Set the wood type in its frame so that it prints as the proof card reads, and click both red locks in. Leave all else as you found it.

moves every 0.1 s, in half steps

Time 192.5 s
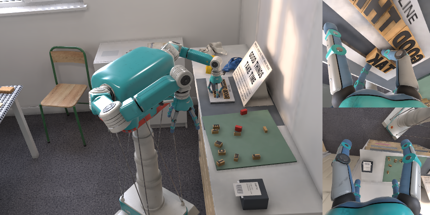C535 R515713523500600501563500578126t500427623i572500623m500572623r428500623e450685501 L577814729500600491600500498036t500525623i593500611m500475623r411500614e510743755

L500478500t500503500m500496500
L498466499500502500500t500504500m500495500
L498454490500510500500t500505500i502500499r497500498
L498450478500522500500i502500498m500497500r495500496
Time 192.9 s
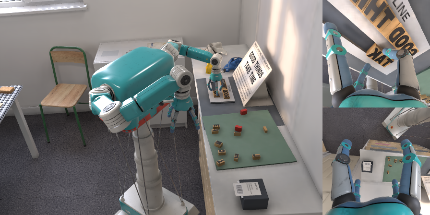C535 R515713523500600501563500578126t500427623i572500623m500572623r428500623e450685501 L577808728500600491600500495045t500529623i593500611m500471623r410500614e510740757

L498458458500542500500i503500498r495500496
L497470438502562501500i503500497r497500497
L499484419502578501500r497500497
L501494409500590500500r497500497
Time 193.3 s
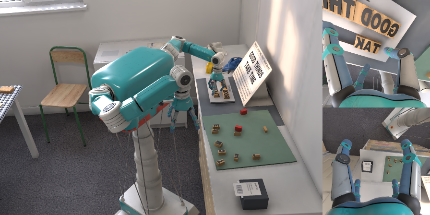C535 R515713523500600501563500578126t500427623i572500623m500572623r428500623e450685501 L576802715496600494588500453048t500531623i595500609m500469623r407500611e518735757

L504496406500594500500
L505496405500592500500e582496474
L505498405498592499500e584502464
L505498405498592499500e582504458
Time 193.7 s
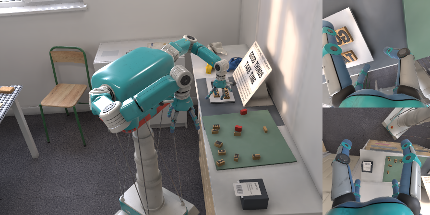C535 R515713523500600501563500578126t500427623i572500623m500572623r428500623e450686501 L577802695493600498536501407048t500531623i596500608m500469623r407500611e536733751

L502496406498592499500e578512452
L500496407500592500500e575522445
L496496405498592499500e567534439
L492496406498592499500e557542435
